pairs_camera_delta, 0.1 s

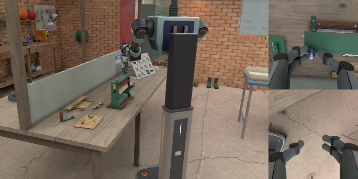R 357 -271 2440, 14 86 49, 64 -45 62, 42, tips 0 -30 145, 12 29 146, -12 28 146. L -88 -168 2283, -3 95 31, -31 29 -91, 22, tips 0 20 145, 12 -19 147, -12 -19 147. Base. Camera 800, 3 -95 -31

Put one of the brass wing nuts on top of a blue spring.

R: position x=+0 y=+0 z=+0 rotation rx=+0.0 ry=+0.0 rz=-0.1 grip=+1 thumb thumb_x=+0 thumb_y=+0 thumb_z=+0 index index_x=+0 index_y=+0 index_z=+0 middle middle_x=+0 middle_y=+0 middle_z=+0 | L: position x=+0 y=-23 z=-7 grip=-1 thumb thumb_x=+0 thumb_y=+0 thumb_z=+0 index index_x=+0 index_y=+0 index_z=+0 middle middle_x=+0 middle_y=+0 middle_z=+0 | base forward=+0 left=+0 turn_left=+0.0
